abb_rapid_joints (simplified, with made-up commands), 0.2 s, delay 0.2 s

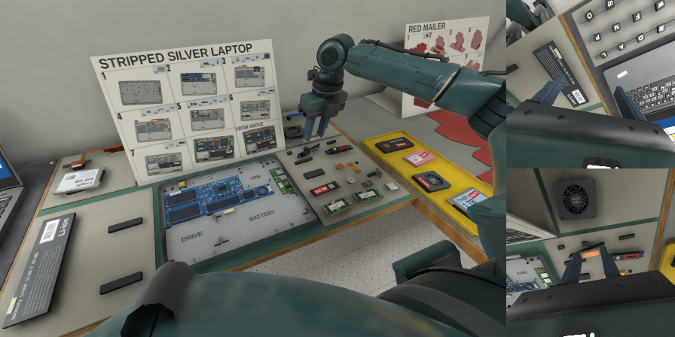R joints 89 60 -85 92 90 -94 27, 487 -350 63, 0 0 -100, 7 -100 0, 35. L joints 111 80 -100 117 -82 98 0, 369 368 109, 0 0 -100, 60 80 0, 92. Torso joints 257. Base. Head -20 46. Camera 105 -27 404, 66 -24 -72, -34 -94 0
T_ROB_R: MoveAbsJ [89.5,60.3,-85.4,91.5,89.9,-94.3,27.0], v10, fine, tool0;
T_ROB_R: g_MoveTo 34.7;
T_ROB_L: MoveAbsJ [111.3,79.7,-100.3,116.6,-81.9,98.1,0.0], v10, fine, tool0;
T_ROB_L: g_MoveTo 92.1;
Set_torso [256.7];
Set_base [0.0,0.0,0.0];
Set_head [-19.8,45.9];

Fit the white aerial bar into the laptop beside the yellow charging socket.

T_ROB_R: MoveAbsJ [89.6,49.4,-85.5,98.0,90.4,-93.9,45.6], v300, fine, tool0;
T_ROB_R: g_MoveTo 23.7;
T_ROB_L: MoveAbsJ [111.3,79.7,-100.3,116.5,-81.9,98.2,-0.1], v10, fine, tool0;
Set_base [0.0,-0.2,0.0];
